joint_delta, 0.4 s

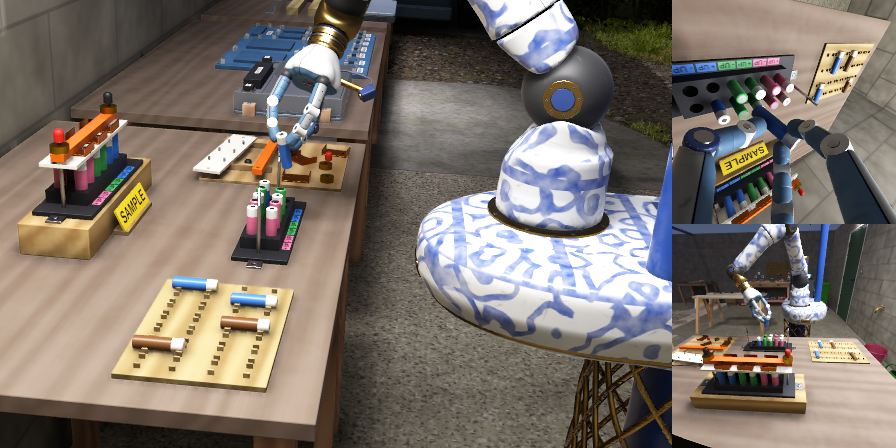R joints 14 38 -42 108 60 81 -151, 437 -177 160, 29 58 -76, 34 68 65, 22, tips 0 -29 147, 14 4 150, -13 5 150. Torso joints 591. Base. Camera 269 1100 557, 6 -92 -39, -99 -9 5

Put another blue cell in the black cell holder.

R620588555520653506448485t500501500i485498495m515499494 B500500500
